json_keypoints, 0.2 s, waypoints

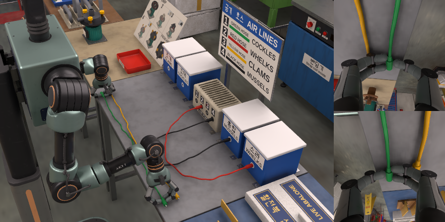R 329 -319 3, 6 -29 -95, 100 0 6, 11, tips 0 -16 130, 12 11 130, -12 13 131. L 333 413 3, 5 30 -95, -100 0 -5, 11, tips 0 16 130, 12 -12 130, -12 -13 130. Base. Camera -77 -1205 1202, 33 71 -62, 91 -42 0
{"right": {"points": [322.5, -284.1, 117.3, 313.8, -319.3, 1.8, 344.3, -319.2, 3.6], "thumb": [0.0, -15.8, 129.7], "index": [11.5, 10.9, 130.0], "middle": [-11.5, 12.9, 130.9]}, "left": {"points": [326.7, 377.1, 117.4, 317.4, 413.0, 2.2, 348.2, 412.8, 3.8], "thumb": [0.0, 15.7, 129.5], "index": [11.5, -11.7, 130.1], "middle": [-11.5, -12.8, 130.4]}, "base": [0.0, 0.0, 0.000]}

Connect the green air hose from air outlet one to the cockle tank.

{"right": {"points": [321.8, -284.2, 115.6, 318.1, -319.5, 0.5, 338.1, -319.5, 1.6], "thumb": [0.0, -5.8, 124.7], "index": [11.5, 6.9, 128.0], "middle": [-11.5, 3.9, 126.9]}, "left": {"points": [326.3, 377.3, 116.1, 316.7, 413.2, 1.0, 347.0, 413.1, 2.4], "thumb": [0.0, 16.8, 129.3], "index": [11.5, -6.7, 130.1], "middle": [-11.5, -13.8, 130.2]}, "base": [-0.1, 0.0, 0.000]}
